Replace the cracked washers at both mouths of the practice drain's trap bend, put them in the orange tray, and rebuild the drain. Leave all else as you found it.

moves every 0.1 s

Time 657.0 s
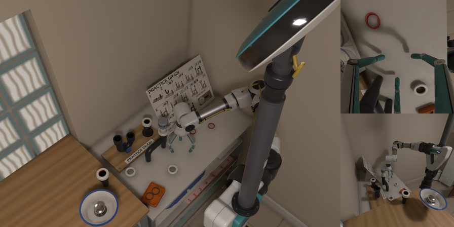C551 R510872501500600500503500400085t500454700i544526700m456525700e595768501

R532507554t500512483i490494498m510494495e525498495
R531507553t500512473i490494487m510494484e522500495
R531507551t500505485i490494476m510494473e518501496
R528506547t500504487i492495473m504498486e513501497
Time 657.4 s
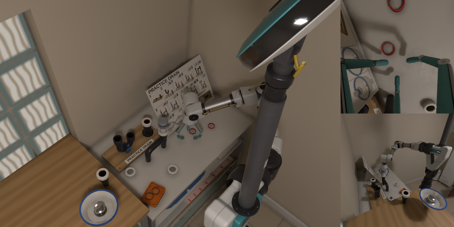C551 R521875520500600500503500400053t500467676i529517681m472516678e603768500

R523504538i498498487m503499487
R516502527t500502498i499499502m502499499
R509501514t500507497i492496501m510494493
Rt500501499i498499498m501499500
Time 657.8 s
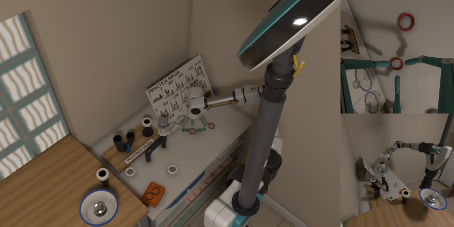C551 R526877529500600500503500400040t500473670i523513675m478513672e606768499

Rt500504496i494497494m505497497
R500498499t500496500i504502495m495503497
Rt500497500
hold
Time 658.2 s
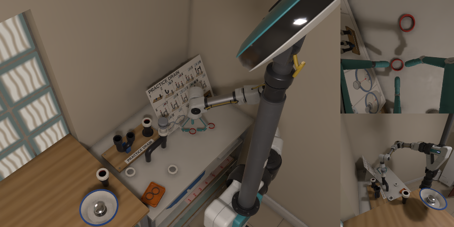C551 R526877530500600500503500400047t500470669i526515669m474515669e606768499

Ri502501500
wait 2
R499506498
R497512497
R497517497
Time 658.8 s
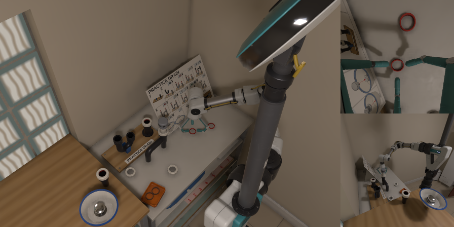C551 R526879529500600500503500400048t500469669i527515669m473516668e605769499

R498517498
R499514498
R500510498
R500506498
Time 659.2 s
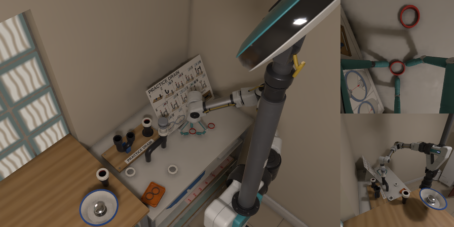C551 R525884529500600500503500400048t500470668i527515669m473516668e603771500

hold
Rt500499501
Rm500500501
hold
Rt500502500i497499500m503498500
Rt500505499i495498499m504497499
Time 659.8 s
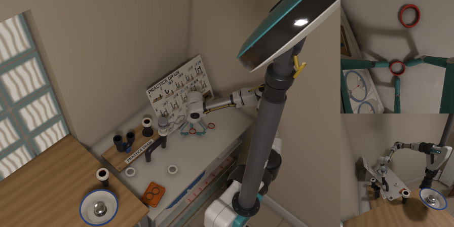C551 R525884529500600501503501400048t500470668i526515668m474515668e603771499

hold
Rt500505500i495497500m504497500
Rt500504501m504498500
Rt500499501i501500500m504498500
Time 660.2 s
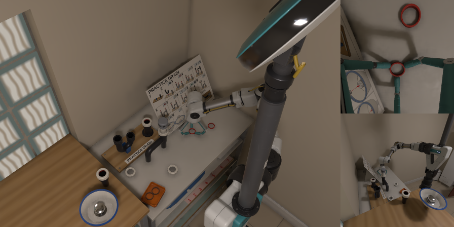C551 R525885529500600501503501400036t500475667i521513668m479512667e603771500

R501501498m501500500
Rt500502499i497497498m502499499
Rt500504499i493496498m504498498
hold
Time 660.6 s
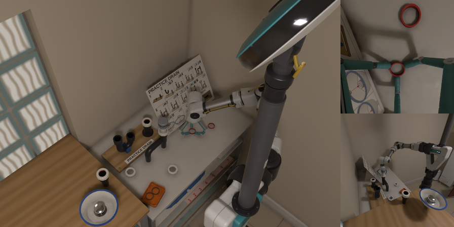C551 R525885529500600501503501400035t500476666i521513667m480511667e603771500

Ri495497498
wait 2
R501496498
R501493498
R501489498
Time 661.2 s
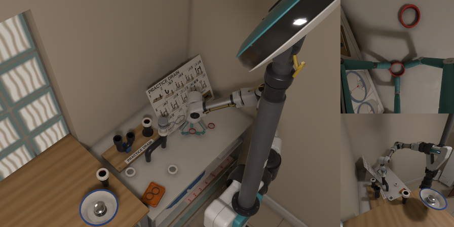C551 R525884529500600500503500400035t500476667i521513667m480511667e603771499

R500487498
R500486498
R500488499
R500491499
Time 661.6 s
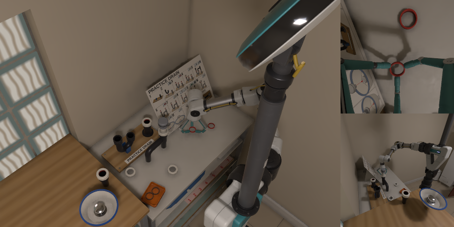C551 R525880529500600500503500400035t500476667i521513667m480511667e605770499

hold
hold
hold
R500486499500501500500
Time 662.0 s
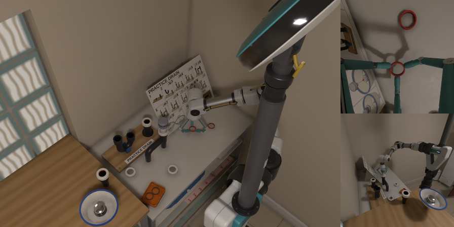C551 R525879529500600500503500400035t500476667i521513667m480511667e605770499

R500473499500502500500e505489499
R500455499500503500500
R500443498500504500500
R500435498500505500500
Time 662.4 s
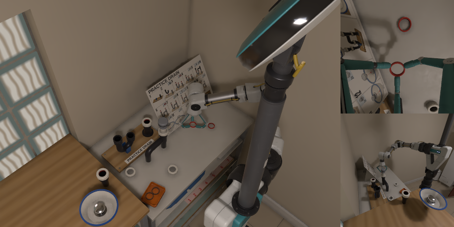C551 R525866529500600500499500400035t500476667i521513667m480511667e608765498

R500432498500505500500
R501431498499505500500e508482497
R500431498499505500500e506479497
R496431497500505499500t500504498i496496499m503497499
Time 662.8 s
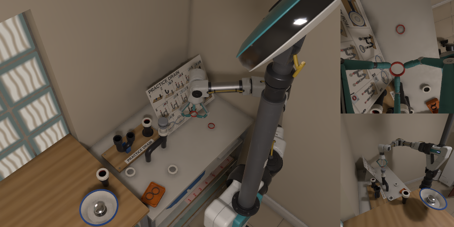C551 R525843529499600500493500400035t500476667i521513667m480511667e612759497

R489434495500505499500
R474444490500506499500
R460457486499506500500
R447474482500506500500e456485509
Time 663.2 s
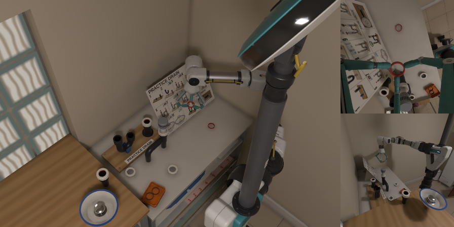C551 R518823527500600500486500401035t500476667i521513668m480511667e606752498

R440488480500505500500e447486509
R436497479500505499500e443490507
R435500479500505500500e441493505
R435501478500505500500e442495501
